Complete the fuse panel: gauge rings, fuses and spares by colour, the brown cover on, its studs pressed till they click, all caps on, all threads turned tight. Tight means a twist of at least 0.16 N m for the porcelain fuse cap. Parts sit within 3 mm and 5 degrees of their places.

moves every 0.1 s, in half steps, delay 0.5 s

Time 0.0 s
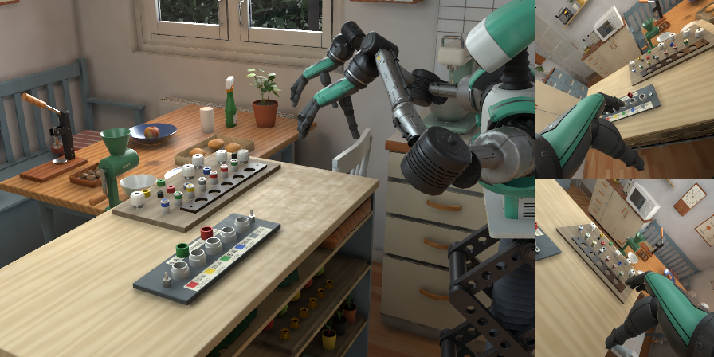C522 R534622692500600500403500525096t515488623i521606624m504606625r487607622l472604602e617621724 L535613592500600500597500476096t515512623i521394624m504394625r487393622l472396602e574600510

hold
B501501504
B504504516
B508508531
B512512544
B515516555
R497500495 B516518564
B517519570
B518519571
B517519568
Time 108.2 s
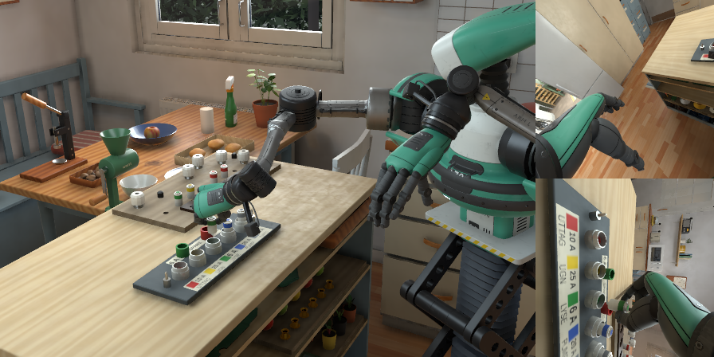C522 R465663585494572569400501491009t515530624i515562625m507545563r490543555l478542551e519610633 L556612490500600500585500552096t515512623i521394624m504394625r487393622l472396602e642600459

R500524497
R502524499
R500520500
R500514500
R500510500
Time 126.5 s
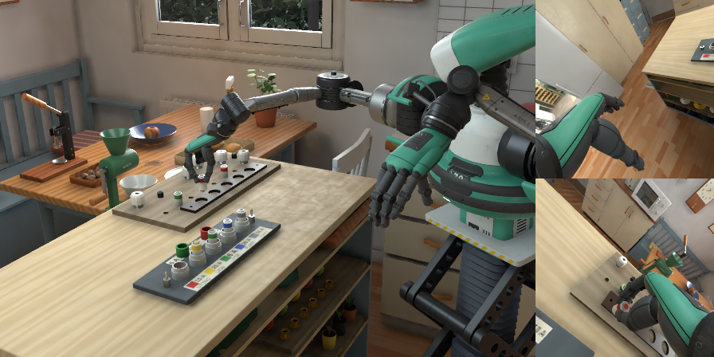C522 R454657634500600500406500534012t515531624i524555626m506562625r490541557l478541552e543612681 L556612490500600500585500552096t515512623i521394624m504394625r487393622l472396602e642600459

R494500389500486500500
R494502389500484500500
R494502389498484501500t500512497i499495499m499492497r500501499
R493504390498484501500
R494506392498484501500
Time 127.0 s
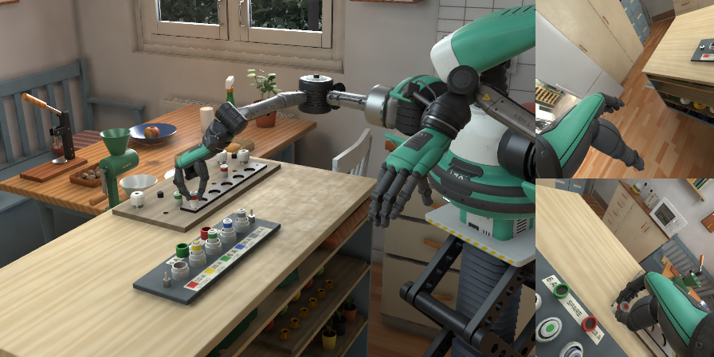C522 R452656604500600500402500520012t515531624i524555626m507562625r490542556l478542551e530611666 L556612490500600500585500552096t515512623i521394624m504394625r487393622l472396602e642600459

R495510396500484500500
R495512411500486500500
R497514430498486501500
R498514457498488501500
R499514478498492501500
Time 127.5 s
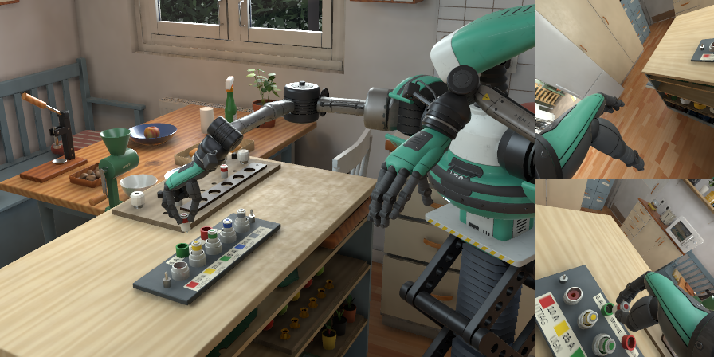C522 R450657576500600500400500507012t515531625i524555626m506562625r490543556l478542551e522611649 L556612490500600500585500552096t515512623i521394624m504394625r487393622l472396602e642600459

R500508493
hold
hold
hold
hold
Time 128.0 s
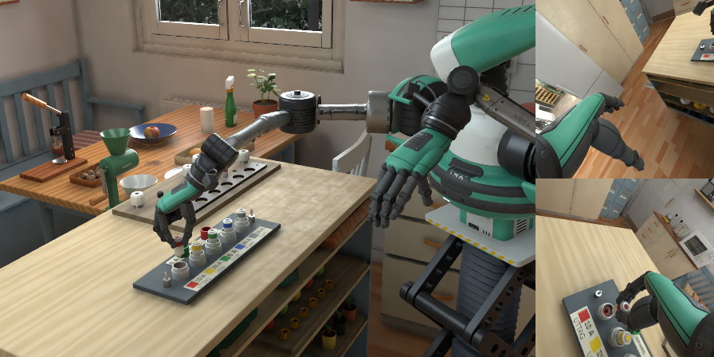C522 R449660557501600500400501494012t515531625i524554626m506562626r490543556l478542551e519612632 L556613490500600500585500552096t515512623i521394624m504394625r487393622l472396602e642600459

R502504496500500503500
R505510494498500507500
R505512494i499497498
R503512498
R500518500
R500522500
R500518500
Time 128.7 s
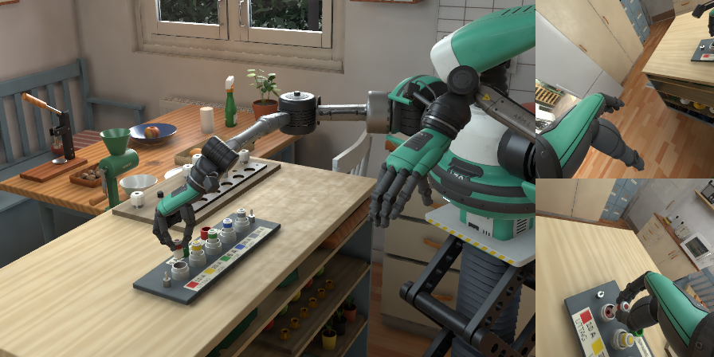C522 R449662556500600499400499493012t515531625i524554626m506562626r490543556l478542551e519613632 L556612490500600500585500552096t515512623i521394624m504394625r487393622l472396602e642600459

R500514500
R501510502
R501512502
hold
hold
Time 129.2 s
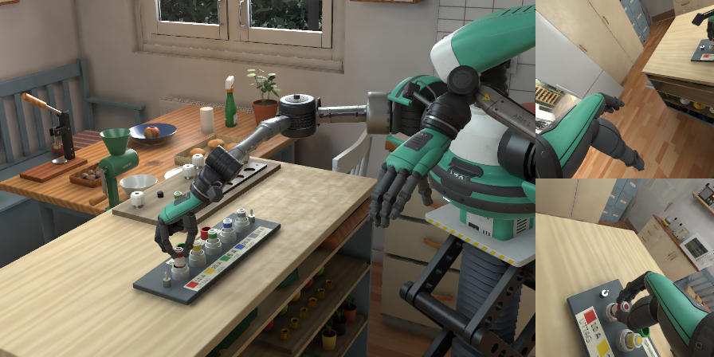C522 R450666555497600499400497493012t515532625i524555625m506562626r490543556l478542551e519615632 L556612490500600500585500552096t515512623i521394624m504394625r487393622l472396602e642600459

R501506502
R501500502t499512497i500498500m500492497
R500494500
R500490500
hold
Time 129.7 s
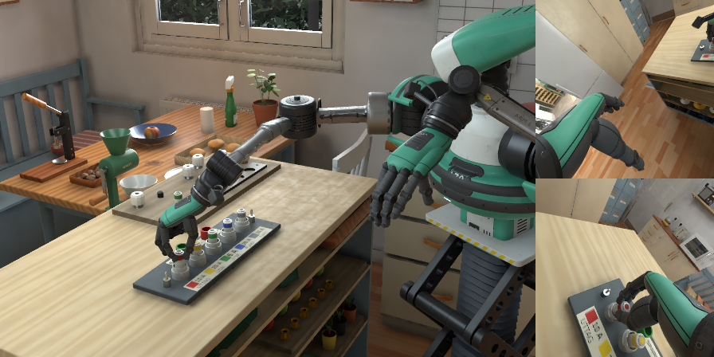C522 R450668555497600498400497493012t515532625i524554625m506562625r490543556l478542551e519615632 L556612490500600500585500552096t515512623i521394624m504394625r487393622l472396602e642600459

hold
hold
hold
hold
R500500503
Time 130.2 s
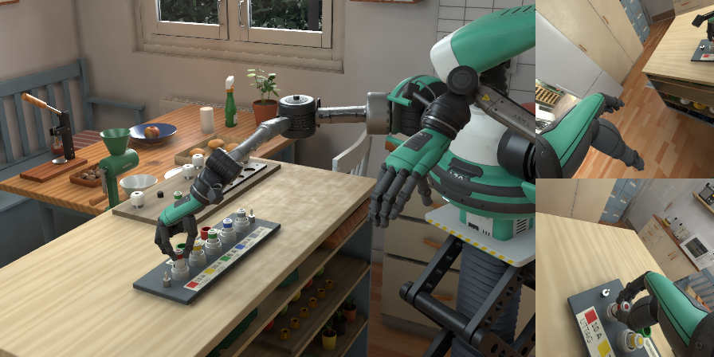C522 R449667555497600499400497493012t514532625i525555626m506562626r490543556l478542551e519615632 L556613490500600500585500552096t515512623i521394624m504394625r487393622l472396602e642600459

R500504503
R501510502
R502512499
R500510500
hold
Rt500512496i499498499m500491495
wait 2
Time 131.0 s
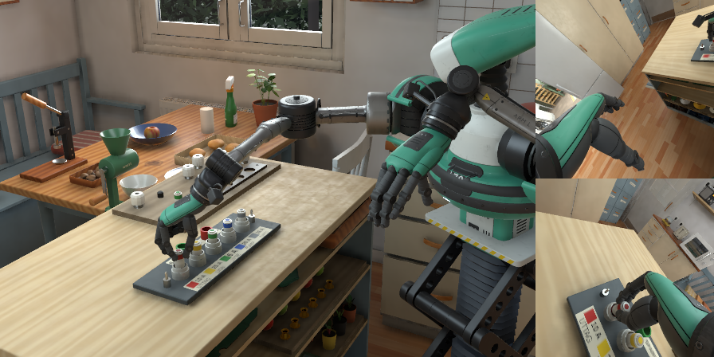C522 R449668556497600499400497493012t514532625i525554626m506562626r490543556l478542551e519615632 L556612490500600500585500552096t515512623i521394624m504394625r487393622l472396602e642600459

hold
R500500500t500509498m500493498
R500502500t500503499i500499500m500498499
Rt500499500i500501500m500501500
Rt500499500i500502500
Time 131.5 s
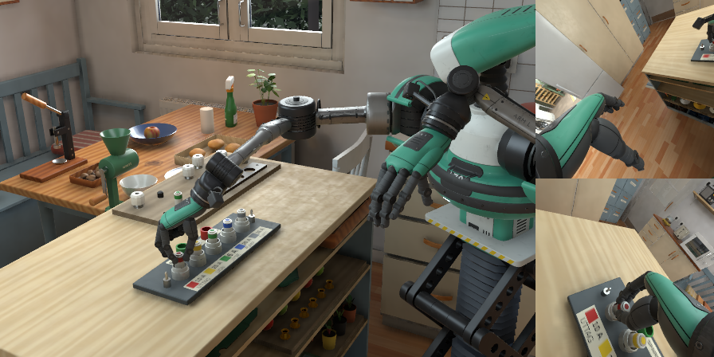C522 R449669556497600499400497493012t515532624i524555626m506562625r490543556l478542551e519616632 L556612490500600500585500552096t515512623i521394624m504394625r487393622l472396602e642600459

Rt500498500i500502500m500502500
Rt500498500i500503500m500502500
Rt500495500i500507500m500505500r500499501l500499501
R502496499t500491500i500516500m500511500r500499502
R500480500t501491500i500515500m500510500r500500505l500499504
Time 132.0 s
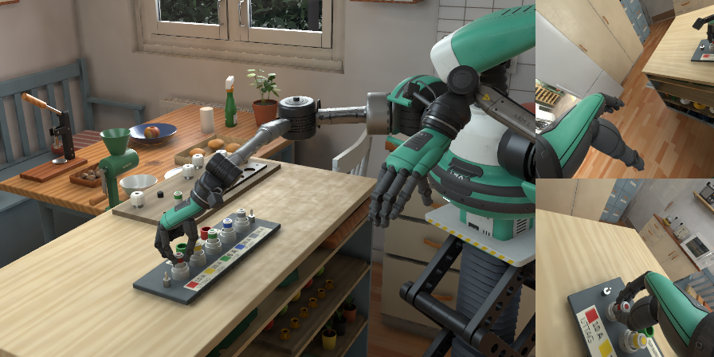C522 R449669556497600499400497493015t514530625i524555626m506564625r490543556l478542551e519616632 L556612490500600500585500552096t515512623i521394624m504394625r487393622l472396602e642600459

R502466506i499510500m500505500r500499504
R505464534500506500500t501498500r500499507l501499506
R507472565500512500500m500499500
R509480588500516500500r500499504l501499504
R511486602502516499500r500500502e520486580
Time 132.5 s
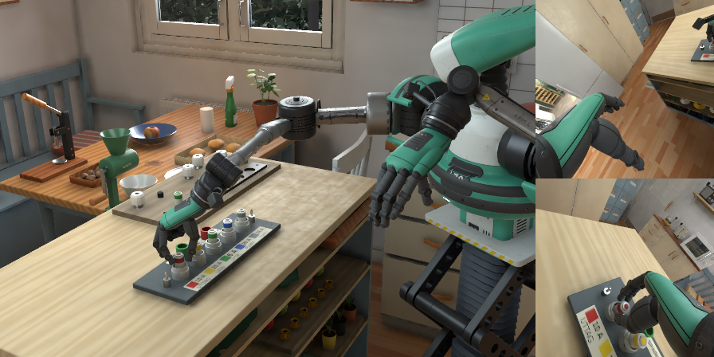C522 R449669555497600499400497493028t514525625i525564626m506570625r490542557l478541551e519616632 L556612490500600500585500552096t515512623i521394624m504394625r487393622l472396602e642600459

R509488606500516497500r500500501
R509492606500516497500
R512494606499516498500
R512494606500516500500
R511496607502516499500
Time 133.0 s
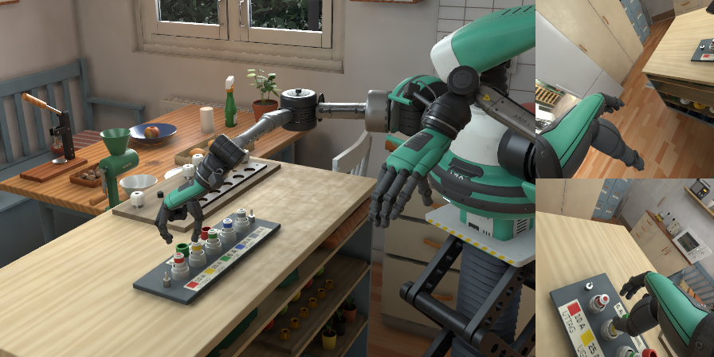C522 R451662568497600499400497501040t515519625i524574626m506575625r490540565l479539558e520613643 L556612490500600500585500552096t515512623i521394624m504394625r487393622l472396602e642600459

R511496607500516497500
R512498606500516497500
R511498604502516499500
R511500604502516499500
R511500607500516497500
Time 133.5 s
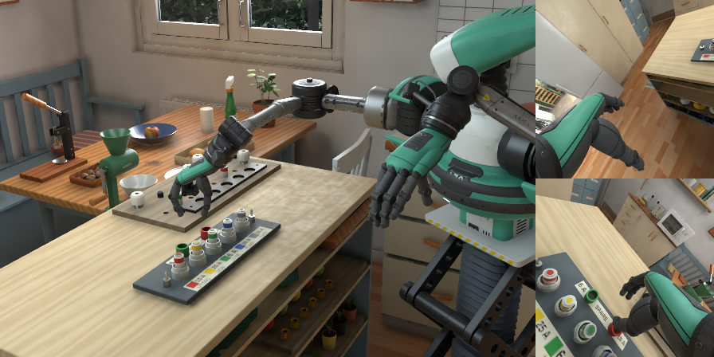C522 R454659597497600499401497516040t515519625i524574626m506575625r490540566l479539559e529612664 L556612490500600500585500552096t515512623i521394624m504394625r487393622l472396602e642601459

R511500607499516498500
R509500606500516500500
R511502604502516499500
R511502604502516499500
R512502606502516499500
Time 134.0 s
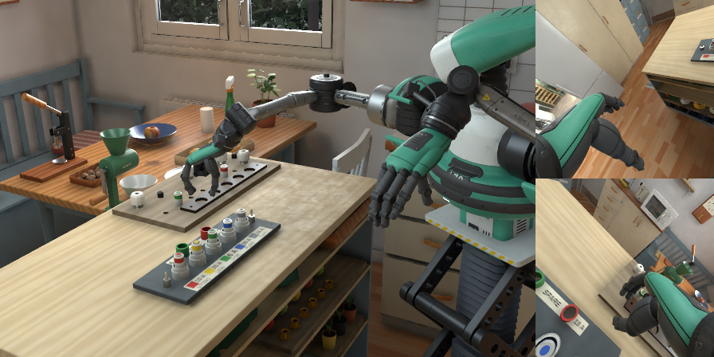C522 R457659626498600499405498531040t515519625i524574626m506575625r490540566l479539559e542613680 L556612490500600500585500552096t515512623i521394624m504394625r487393622l472396602e642601459

R512504606500516500500
R511506607500516500500e540504520
R509506606500516500500e534508515
R511508604502516499500e526506511
R511512602502516499500e524504509
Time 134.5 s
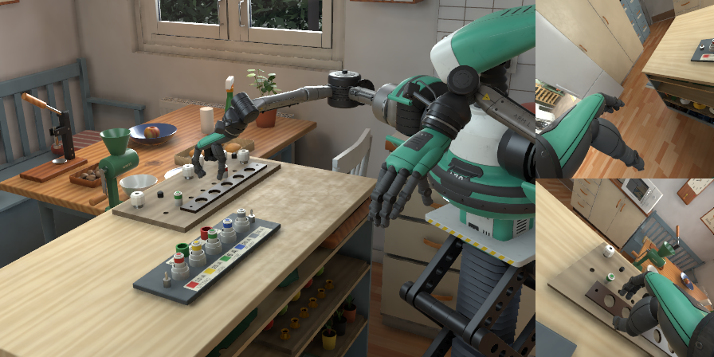C522 R460660655499600499411499545040t515519625i524574626m506575625r490540566l479539559e556613690 L556612490500600500585500552096t515512623i521394624m504394625r487393622l472396602e642601459

R509512588500516500500
R508514574500514500500
R506514551502512499500
R504514532502510499500
R502508516501506502500
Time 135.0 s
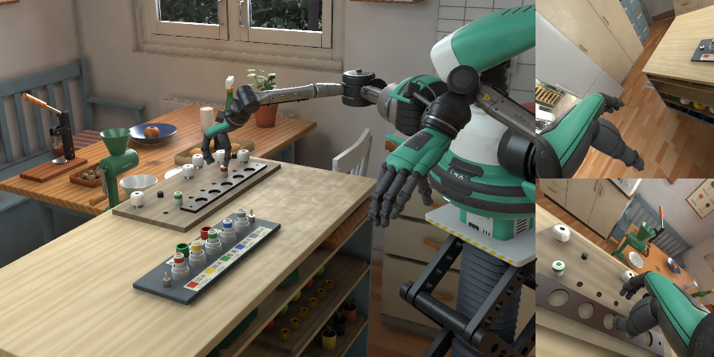C522 R463662684500600500419500558040t515519625i524574626m506575625r490540566l479539559e566614695 L556612490500600500585500552096t515512623i521394624m504394625r487393622l472396602e642600459

hold
R500500500
hold
R500502500t500504500i500496500m500497500
R500520500t500506500i500494500m500495500
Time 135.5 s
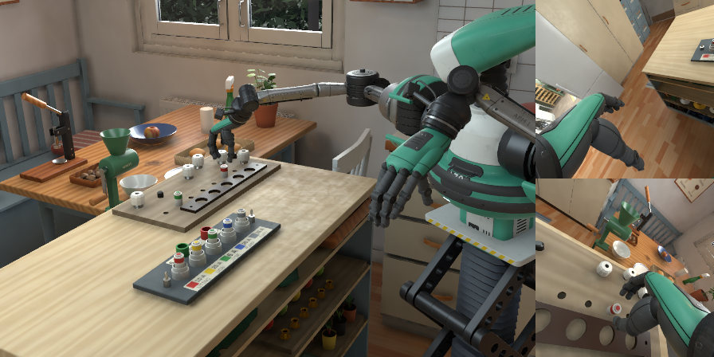C522 R465665702500600499426501568040t515519625i524574626m506575625r490540566l479539559e568614696 L556612490500600500585500552096t515512623i521394624m504394625r487393622l472396602e642600459

R502536499i500494500m500495500
R500536500t500505500i500494500m500495500
R500528500t500505500i500494500m500495500
R500514500t500505500i500494500m500495500
Rt499505500i500494500m500495500
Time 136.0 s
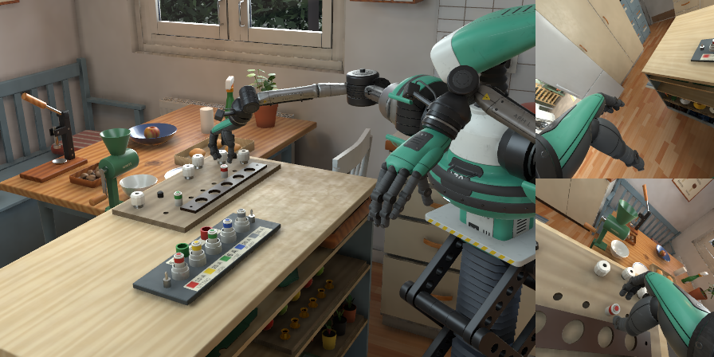C522 R465667703499600500427500568037t515521625i524572626m506573625r490540566l479539559e569613696 L556612490500600500585500552096t515512623i521394624m504394625r487393622l472396602e642600459

Rt499505500i500494500m500495500
Rt500500499i500498499m500495500
Rt500503499i500497499m500499500
Rt501508498i499496499m500499499
R500498500t501513497i499494499m500497498r500500497l500500498
